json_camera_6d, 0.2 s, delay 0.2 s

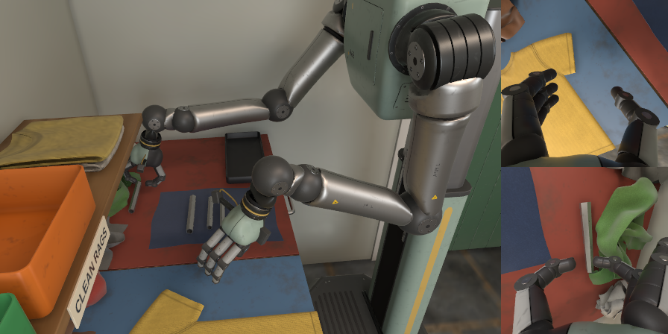R -341 53 1146, -32 80 50, -94 -23 -24, 23, tips 0 -22 129, 23 103 129, 0 19 131, -23 103 129. L -53 200 794, -40 78 48, 59 -18 79, 84, tips 0 52 145, 23 -50 147, 0 -50 147, -23 -50 147. Base. Camera 1511, -3 -84 -54
{"right": {"position": [-0.341, 0.053, 1.146], "rotation": [0.079, 0.548, -0.833, -0.943, -0.231, -0.241], "gripper": 0.023, "thumb": [0.000, -0.022, 0.129], "index": [0.023, 0.103, 0.129], "middle": [0.000, 0.019, 0.131], "ring": [-0.023, 0.103, 0.129]}, "left": {"position": [-0.053, 0.200, 0.794], "rotation": [-0.705, -0.595, 0.387, 0.586, -0.180, 0.790], "gripper": 0.084, "thumb": [0.000, 0.052, 0.145], "index": [0.023, -0.050, 0.147], "middle": [0.000, -0.050, 0.147], "ring": [-0.023, -0.050, 0.147]}, "base": [0.000, 0.000, 0.000]}

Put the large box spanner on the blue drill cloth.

{"right": {"position": [-0.357, 0.068, 1.153], "rotation": [0.089, 0.548, -0.832, -0.960, -0.174, -0.217], "gripper": 0.023, "thumb": [0.000, -0.021, 0.130], "index": [0.023, 0.102, 0.130], "middle": [0.000, 0.019, 0.131], "ring": [-0.023, 0.103, 0.129]}, "left": {"position": [-0.053, 0.200, 0.794], "rotation": [-0.705, -0.594, 0.387, 0.586, -0.180, 0.790], "gripper": 0.085, "thumb": [0.000, 0.052, 0.145], "index": [0.023, -0.050, 0.146], "middle": [0.000, -0.050, 0.146], "ring": [-0.023, -0.050, 0.146]}, "base": [0.000, 0.000, 0.000]}
